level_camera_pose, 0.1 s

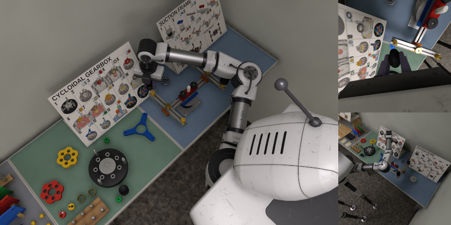R -68 998 636, 0 100 0, 97 0 -25, 26. Base. Camera 1227, 1 89 45, 100 -1 0
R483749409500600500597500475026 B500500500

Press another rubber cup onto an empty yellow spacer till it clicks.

R485754412500600500597500475016
